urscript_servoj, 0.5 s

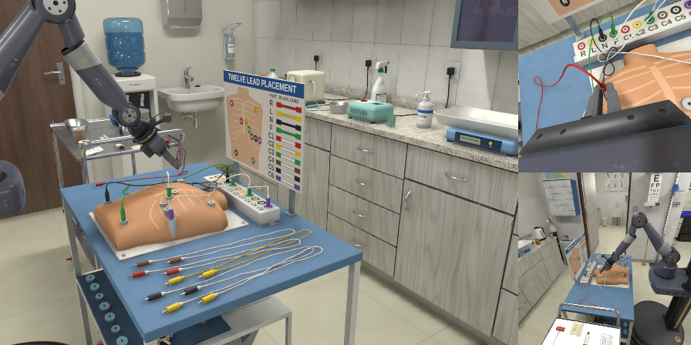R joints 2 50 98 1 -5 0, 610 -18 135, 61 -2 -79, -4 -100 -1, 10. Torso joints 577. Base. Camera 103 -1300 563, 51 79 -32, 84 -55 -1
servoj([0.0326, 0.8649, 1.7101, 0.0105, -0.0934, 0.0017])
rq_move(231)
set_torso([0.577])
set_base([0.000, 0.000, 0.0000])

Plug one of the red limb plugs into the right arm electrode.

servoj([0.0382, 0.9064, 1.6893, 0.0197, -0.1180, -0.0171])
rq_move(255)
